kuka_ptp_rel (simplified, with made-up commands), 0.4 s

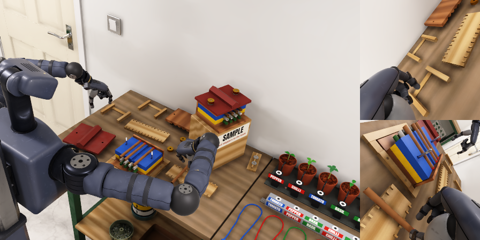R joints 90 74 -94 94 124 -63 -88, 515 -346 54, 29 1 -96, -4 100 0, 9, tips 15 30 124, 15 64 125, 6 44 74, -10 40 66, -21 39 60. L joints 95 53 -93 110 72 -59 38, 560 166 93, 0 0 -100, -90 43 0, 48, tips 15 -4 124, 15 -89 125, 7 -44 74, -10 -40 66, -21 -39 60. Torso joints 618. Base. Camera -501 -908 1153, 68 41 -61, 56 -83 7

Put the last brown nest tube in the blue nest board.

R: PTP_REL {A1 -0.16, A2 -0.12, A3 -0.06, A4 -0.30, A5 0.10, A6 0.07, A7 -0.30}
R: GRIP(9.2)
